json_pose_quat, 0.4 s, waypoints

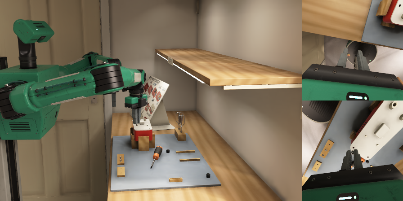R 533 16 153, -1 1 -100, 62 78 0, 8. L 401 278 178, 0 0 -100, 11 -99 0, 26. Base. Camera 595 -1499 577, 0 98 -21, 100 -1 -1
{"right": {"position": [0.533, 0.016, 0.153], "rotation": [0.006, -0.331, -0.944, -0.002], "gripper": 0.008}, "left": {"position": [0.401, 0.278, 0.178], "rotation": [0.000, 0.999, 0.053, -0.002], "gripper": 0.026}, "base": [0.000, 0.000, 0.000]}

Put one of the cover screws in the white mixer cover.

{"right": {"position": [0.536, 0.019, 0.149], "rotation": [0.003, -0.335, -0.942, -0.005], "gripper": 0.000}, "left": {"position": [0.402, 0.278, 0.178], "rotation": [-0.002, 0.999, 0.053, -0.004]}, "base": [0.000, 0.000, 0.001]}
